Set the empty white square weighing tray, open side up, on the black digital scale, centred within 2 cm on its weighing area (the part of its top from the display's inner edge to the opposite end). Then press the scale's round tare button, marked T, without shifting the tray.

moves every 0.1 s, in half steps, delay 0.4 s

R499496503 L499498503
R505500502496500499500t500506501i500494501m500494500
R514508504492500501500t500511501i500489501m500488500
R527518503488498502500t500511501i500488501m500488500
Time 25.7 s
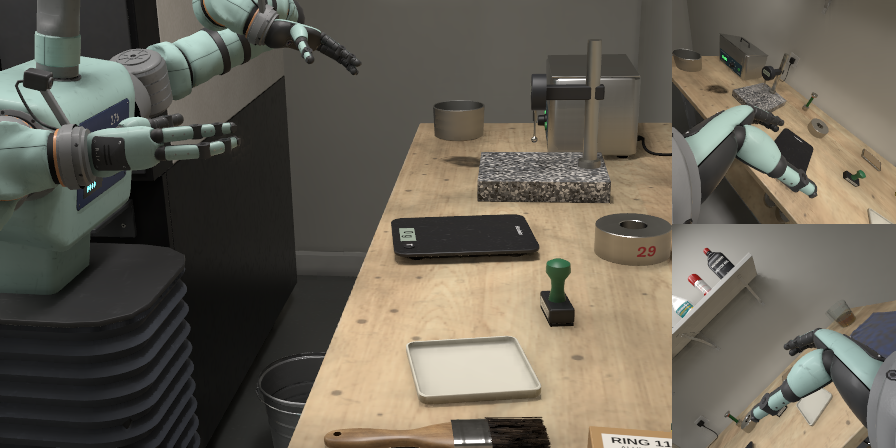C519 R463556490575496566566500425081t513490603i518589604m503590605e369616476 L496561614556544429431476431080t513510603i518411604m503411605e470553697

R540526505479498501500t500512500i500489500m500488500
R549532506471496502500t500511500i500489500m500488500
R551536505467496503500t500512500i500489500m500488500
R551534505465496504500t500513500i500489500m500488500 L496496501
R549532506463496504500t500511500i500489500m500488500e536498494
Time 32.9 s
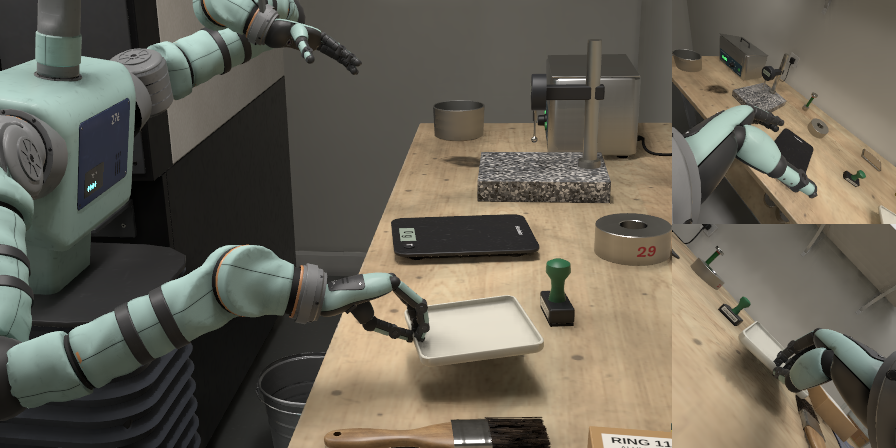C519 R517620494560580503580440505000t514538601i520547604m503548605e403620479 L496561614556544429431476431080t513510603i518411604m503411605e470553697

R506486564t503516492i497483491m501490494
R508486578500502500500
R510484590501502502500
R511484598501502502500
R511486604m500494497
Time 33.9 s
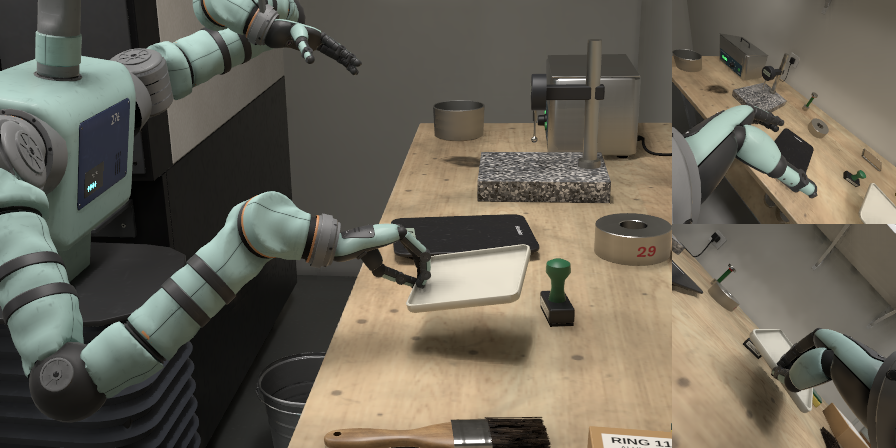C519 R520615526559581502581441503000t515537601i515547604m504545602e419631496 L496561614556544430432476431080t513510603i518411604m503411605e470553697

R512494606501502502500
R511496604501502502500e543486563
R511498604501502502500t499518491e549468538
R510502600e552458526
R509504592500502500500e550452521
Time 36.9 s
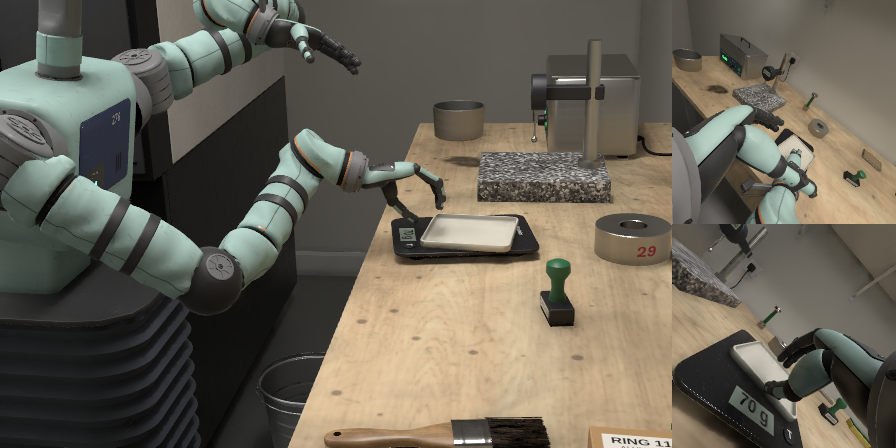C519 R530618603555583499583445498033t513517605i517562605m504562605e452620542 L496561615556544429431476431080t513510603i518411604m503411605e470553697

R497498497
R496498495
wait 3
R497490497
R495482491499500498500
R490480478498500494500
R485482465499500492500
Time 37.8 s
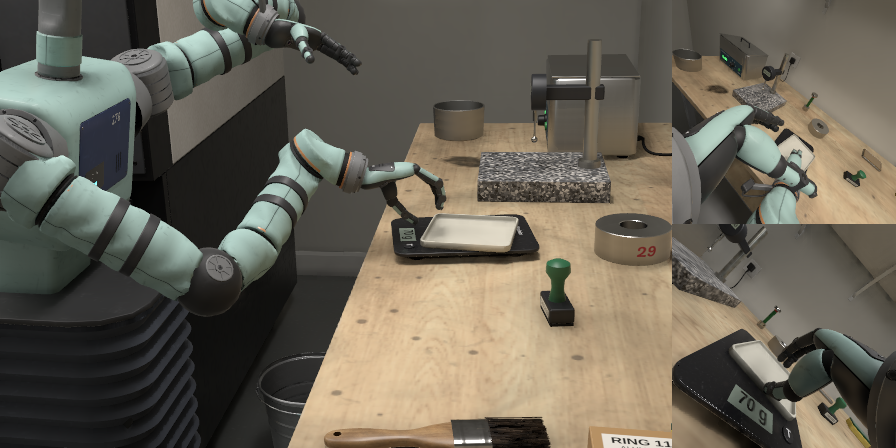C519 R530619603555583499583445498033t513516605i517562605m504562605e452620541 L496561615556544429431476431080t513510603i518411604m503411605e470553697

R482490455501500491500
R479500452501500491500e485514450
R483506459499500492500
R487510470500500494500
R492510484
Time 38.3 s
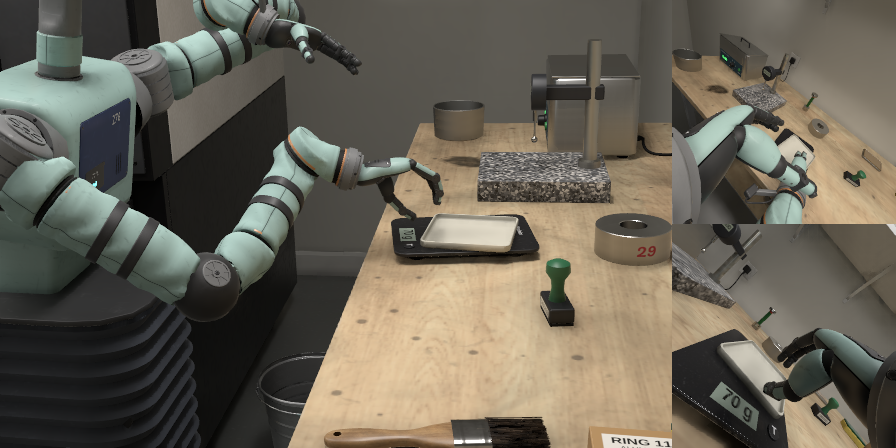C519 R528615598558581499581442498033t513516605i517562605m504562605e451621538 L496561615556544429431476431080t513510603i518411604m503411605e470553697

R495508493
R497504497
hold
hold
R497504499
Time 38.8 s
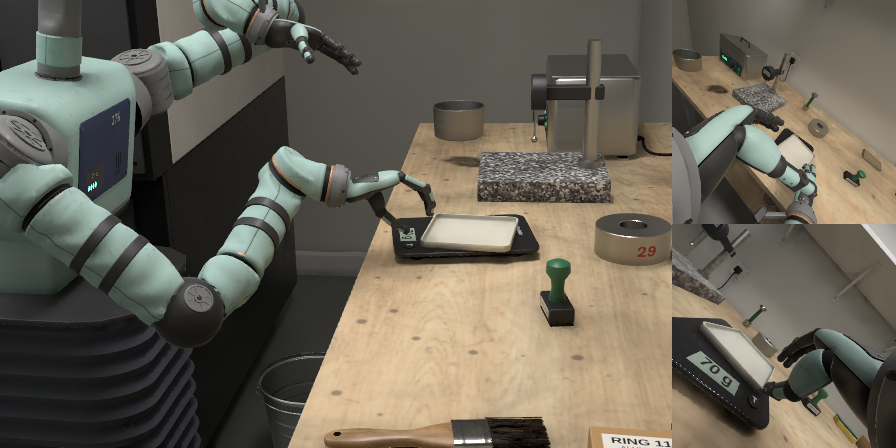C519 R525618589563577499577437498033t513516605i517562605m504562605e446625527 L496561615556544429431476431080t513510603i518411604m503411605e470553697

R497512499
R495514498
R495512498
R496508499
R496506499
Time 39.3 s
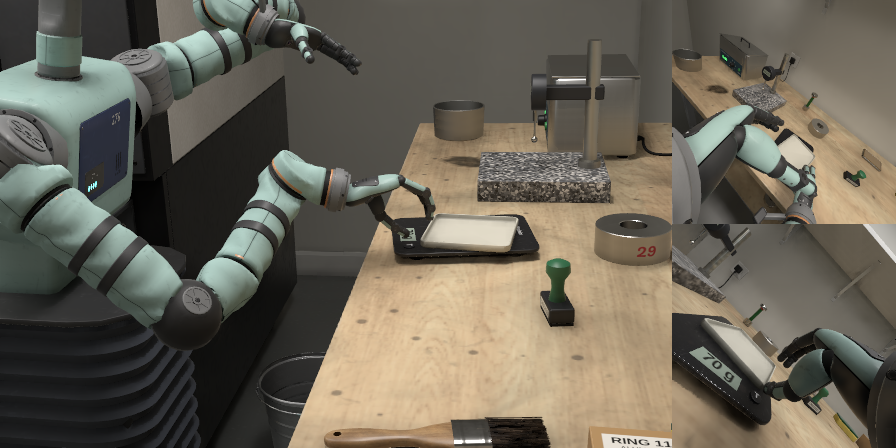C519 R525619589563578499578437498033t513516605i517562605m504562605e446625527 L496561615556544429431476431080t513510603i518411604m503411605e470553697

hold
Rt500497500
hold
Rt500496500
R499498498t500495500
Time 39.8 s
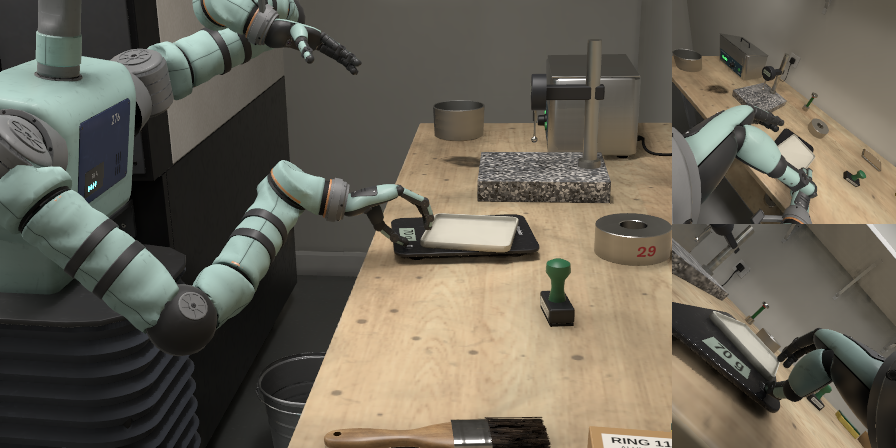C519 R524622589563578499578437498031t513518604i517562605m504562605e445627527 L496561615556544429431476431080t513510603i518411604m503411605e470553697

R497488499t500495501
R493474498t500491501i500503501m500503501e508492499
R483454495t500486500i500509500m500509500e509490501
R471434491t500487500i500514500m500514500e506494504
R452426485t500485500i500517500m500517500e500500506
R438426480t500485499i500515500m500518500e494508508
R430434476t500487499i500511500m500515500e489514512
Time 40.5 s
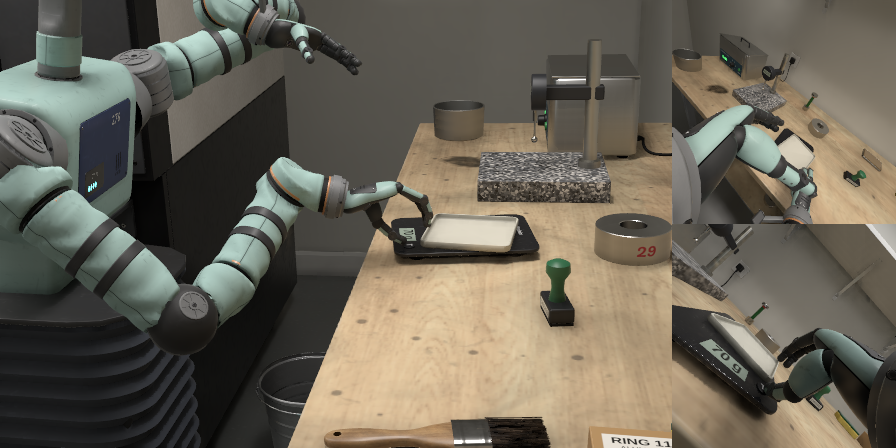C519 R523619588563578499578437498039t513513605i517564605m504563605e446626527 L496561615556544429431476431080t513510603i518411604m503411605e470553697

R431448473i500507499e493510505
R439462477i500504499e499502496
R450472479e496504501
R463480485e494506506
R476488492
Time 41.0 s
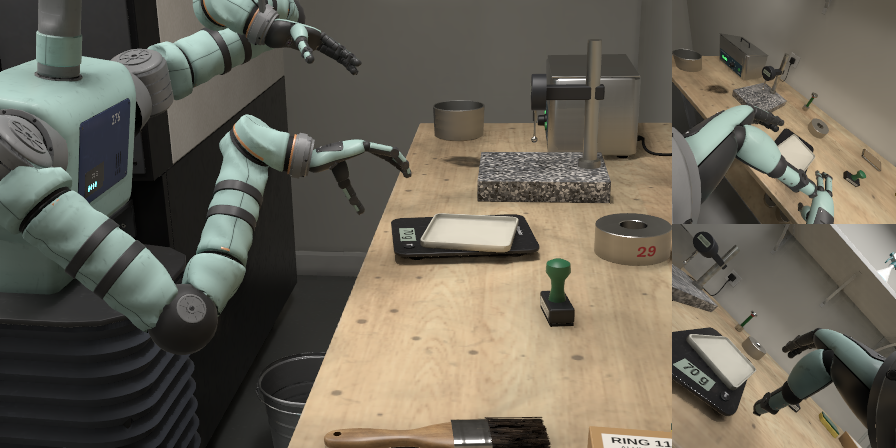C519 R509601583563578500577437498081t512491604i517586605m504588606e444628528 L496561615556544429431476431080t513510603i518411604m503411605e470553697

R486494496
R495496498
hold
hold
hold
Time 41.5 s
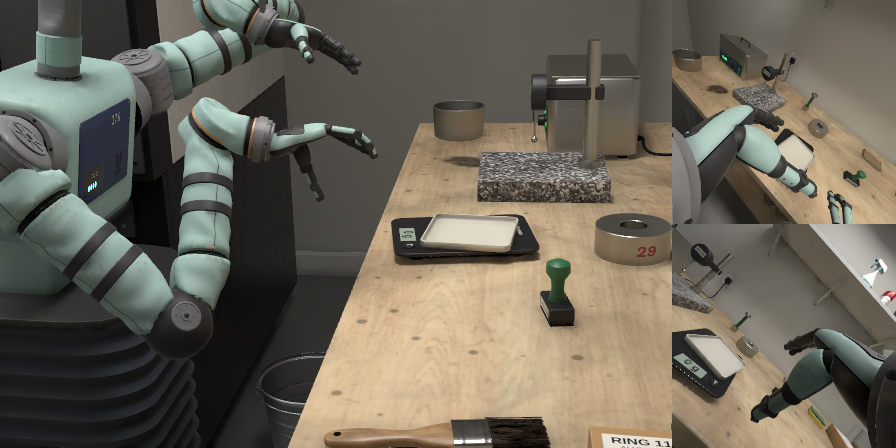C519 R499595579563577500577437498081t513489603i517589604m504590605e443629529 L496561615556544429431476431080t513510603i518411604m503411605e470553697

hold
hold
hold
hold
hold
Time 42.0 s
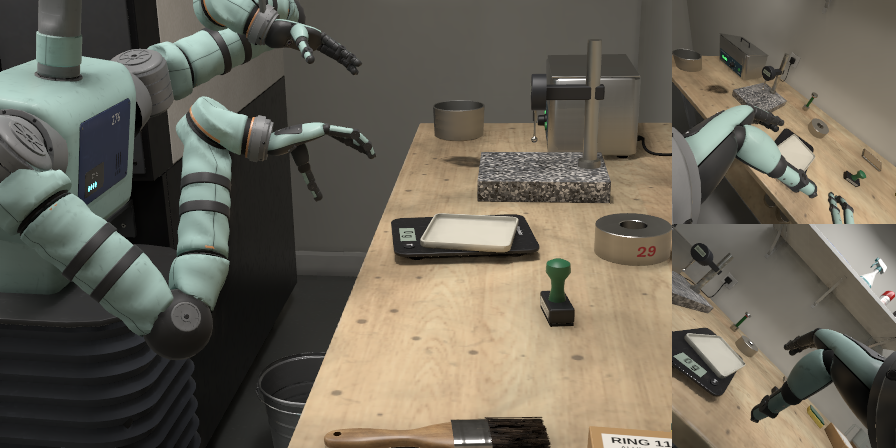C519 R498595579563578499578437498081t513489603i517589604m504590605e443629529 L496561615556544429431476431080t513510603i518411604m503411605e470553697

hold
hold
hold
hold
hold
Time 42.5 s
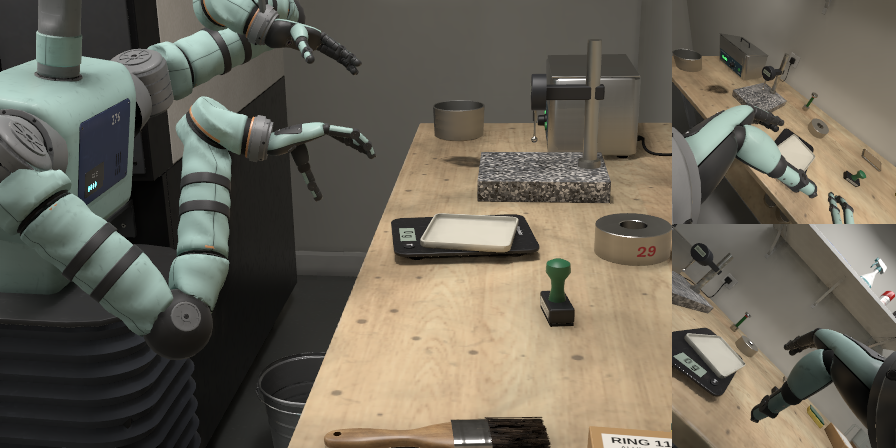C519 R498595579563578499578437498081t513489603i517589604m504590605e443629529 L496561615556544429431476431080t513510603i518411604m503411605e470553697

done
